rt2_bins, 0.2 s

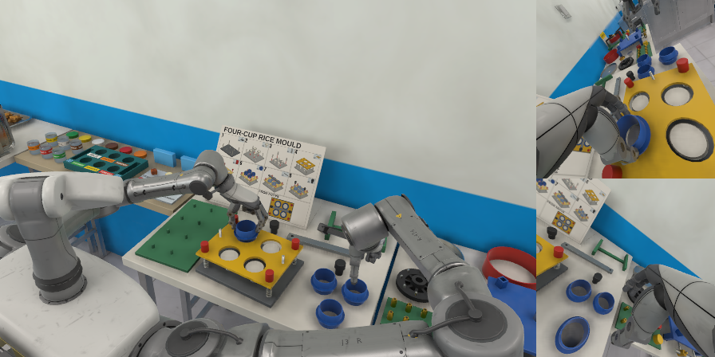R 593 -330 187, 0 0 -100, 100 -1 0, 77, tips 11 5 134, 26 97 136, 7 98 135, -11 43 71. L 649 45 119, 0 0 -100, -50 87 0, 57, tips 12 -13 134, 26 -85 135, 7 -86 135, -12 -46 60. Base. Camera -171 -496 893, 74 42 -52, 51 -86 3

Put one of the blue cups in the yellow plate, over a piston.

0 128 129 127 128 128 128 66 128 128 128 128 127 128 128 128 128 128 128 128 128 128 128 128 128 128 151 128 128 128 128 128 128 128 128 128 128 128 128 128 128 128
